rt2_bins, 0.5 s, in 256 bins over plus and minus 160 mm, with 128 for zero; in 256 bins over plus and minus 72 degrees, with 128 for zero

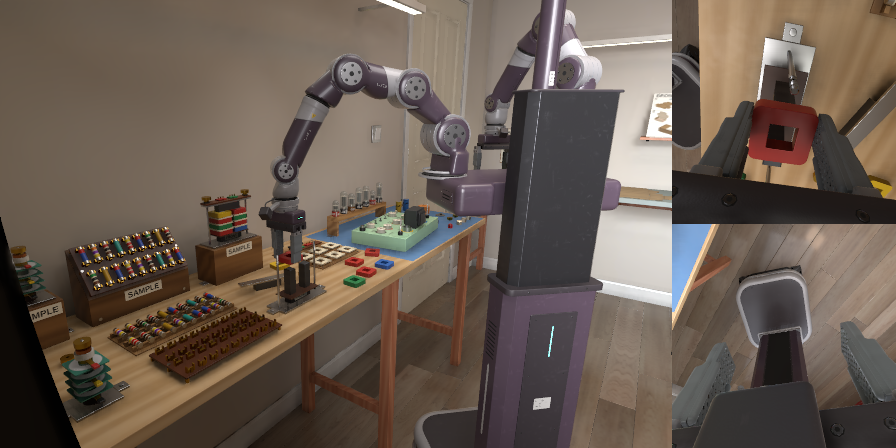R 334 -101 304, 0 0 -100, 0 -100 0, 94. L 22 617 139, 0 0 -100, 71 70 0, 51. Base. Camera -1019 647 498, 96 -15 -26, -15 -99 0

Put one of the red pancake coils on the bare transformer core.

0 128 128 128 128 128 128 0 127 129 102 128 128 128 144 128 128 128
